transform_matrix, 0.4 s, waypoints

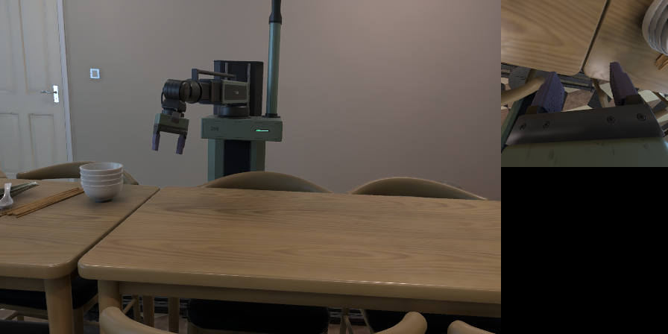R 583 -149 142, 17 -12 -98, 50 -84 19, 67. Camera 1702 176 322, -98 -5 -20, -6 100 3
matrix: 0.846 0.505 0.170 0.583 0.526 -0.842 -0.119 -0.149 0.083 0.190 -0.978 0.142; gripper: 0.067

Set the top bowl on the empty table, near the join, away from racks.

matrix: 0.532 0.788 0.309 0.638 0.846 -0.507 -0.162 -0.259 0.029 0.348 -0.937 0.149; gripper: 0.044
